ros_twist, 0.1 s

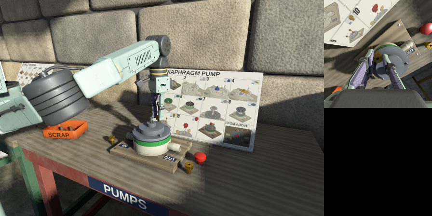R 567 -376 122, 0 0 -100, -61 -79 0, 23. Base. Camera 8 -710 372, 82 47 -33, 49 -87 -1

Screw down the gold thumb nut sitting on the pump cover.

twist: {linear: {x: 0.009, y: 0.001, z: -0.001}, angular: {x: -0.01, y: 0.00, z: -2.26}}
gripper: {position: 0.017}
cmd_vel: {linear: {x: 0.000, y: 0.000}, angular: {z: 0.00}}
